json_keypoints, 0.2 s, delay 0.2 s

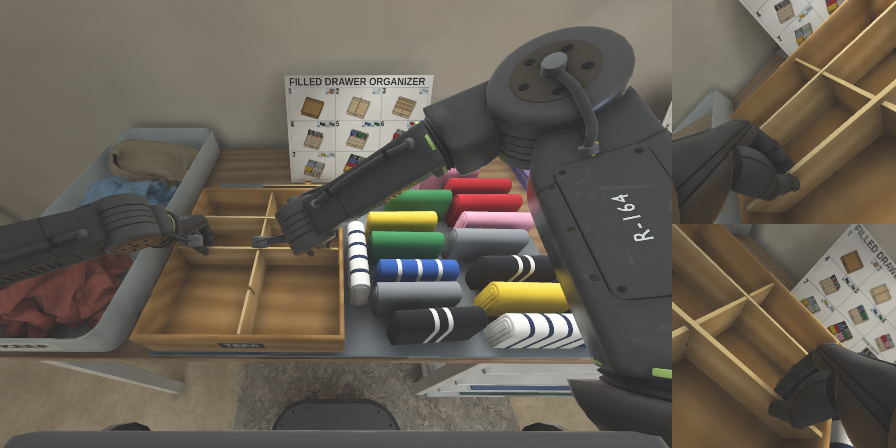R 441 56 86, -8 -1 -100, 100 0 -8, 1, tips 12 31 105, 17 44 105, 4 45 105, -10 44 103, -24 42 92. L 443 287 86, -8 0 -100, -100 1 8, 0, tips 13 -32 105, 18 -45 105, 4 -45 105, -10 -45 102, -23 -42 91. Base. Head 0 50. Camera 130 2 548, 64 0 -77, 0 -100 0
{"right": {"points": [450.3, 56.8, 205.4, 430.8, 56.2, 86.6, 451.4, 56.2, 85.0], "thumb": [12.0, 31.0, 104.6], "index": [17.1, 44.1, 105.4], "middle": [3.6, 44.6, 104.7], "ring": [-10.4, 43.8, 102.9], "little": [-24.4, 41.6, 92.0]}, "left": {"points": [452.1, 286.6, 205.3, 432.4, 286.7, 86.5, 452.7, 286.6, 84.8], "thumb": [12.8, -32.1, 105.3], "index": [18.2, -45.0, 105.1], "middle": [4.0, -45.2, 104.8], "ring": [-10.1, -44.9, 102.3], "little": [-22.9, -41.9, 91.4]}, "base": [0.0, 0.0, 0.000], "head": [0.001, 0.879]}

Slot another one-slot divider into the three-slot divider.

{"right": {"points": [449.8, 56.4, 200.7, 430.7, 56.1, 81.8, 450.7, 56.0, 80.2], "thumb": [14.6, 47.7, 98.1], "index": [16.8, 37.7, 102.9], "middle": [3.7, 42.3, 104.0], "ring": [-10.5, 39.5, 101.4], "little": [-23.4, 40.6, 92.0]}, "left": {"points": [452.4, 286.4, 200.6, 432.7, 286.4, 81.8, 453.0, 286.3, 80.2], "thumb": [14.6, -49.7, 98.7], "index": [17.7, -40.0, 103.2], "middle": [4.1, -40.6, 102.5], "ring": [-9.7, -41.6, 100.8], "little": [-23.0, -41.2, 91.2]}, "base": [-0.1, 0.0, 0.000]}
